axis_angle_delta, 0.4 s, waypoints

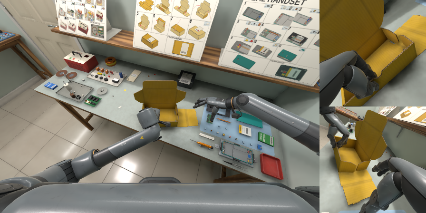R 488 -251 898, -6 29 -95, 71 69 16, 96, tips 17 -13 122, 29 106 123, 6 107 125, -18 106 122. L 453 23 849, -7 1 -100, -99 13 8, 0, tips 16 -36 123, 24 -49 125, 6 -48 123, -12 -46 120. Base. Head 0 54. Camera 119 0 1471, 58 0 -81, 0 -100 0

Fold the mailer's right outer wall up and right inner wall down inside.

right position: 1.9 -0.7 -0.4; rotation: 0.63 0.10 -0.77 13.1; thumb: 0.0 0.0 0.1; index: 0.0 0.1 -0.1; middle: 0.0 0.1 0.0; ring: 0.0 0.1 0.0
left position: -0.1 0.1 -0.5; rotation: -0.98 0.21 0.00 4.4; thumb: 0.6 -3.8 -2.0; index: -0.2 2.4 -1.3; middle: 0.0 0.9 -0.5; ring: 0.0 0.3 -0.2
base: 0.0 0.0 0.0
